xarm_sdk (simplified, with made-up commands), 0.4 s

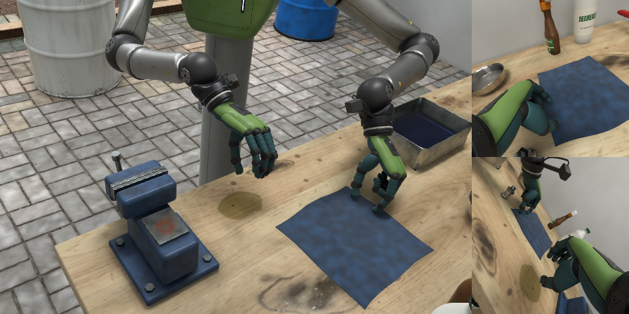R 575 238 977, 39 24 -89, 15 93 32, 40, tips 15 20 125, 21 74 125, 4 74 125, -13 75 122, -27 77 109. L 502 476 916, 34 -21 -91, -53 -85 -1, 23, tips 15 -20 124, 15 -74 126, 6 -44 74, -10 -40 66, -22 -39 60. Camera 1224 361 1518, -77 -19 -62, -30 95 9
right.set_servo_cartesian([574.7, 237.5, 977.0, 160.0, 19.2, 164.0])
right.set_gripper_position(352)
right.move_thumb(14.7, 19.6, 124.6)
right.move_index(21.1, 74.4, 124.8)
right.move_middle(3.8, 74.3, 125.4)
right.move_ring(-12.8, 74.8, 121.7)
right.move_little(-27.5, 77.0, 109.1)
left.set_servo_cartesian([501.9, 475.7, 916.3, -179.6, -23.8, -32.5])
left.set_gripper_position(207)
left.move_thumb(15.0, -20.3, 124.2)
left.move_index(15.0, -73.7, 125.8)
left.move_middle(6.1, -43.6, 74.2)
left.move_ring(-9.9, -40.2, 65.9)
left.move_little(-21.7, -39.4, 59.6)

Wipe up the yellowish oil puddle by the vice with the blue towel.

right.set_servo_cartesian([569.4, 297.9, 955.3, 161.6, 3.3, 162.5])
right.set_gripper_position(355)
right.move_thumb(14.8, 19.7, 124.7)
right.move_middle(3.8, 74.1, 125.3)
right.move_ring(-12.8, 74.9, 121.7)
right.move_little(-27.4, 77.3, 108.9)
left.set_servo_cartesian([501.9, 475.8, 913.3, -179.6, -23.8, -32.5])
left.set_gripper_position(206)
left.move_thumb(15.3, -20.6, 124.1)
left.move_index(14.8, -73.3, 125.7)
left.move_middle(6.0, -43.8, 74.3)
left.move_ring(-10.5, -40.3, 65.8)
left.move_little(-21.3, -39.5, 60.1)
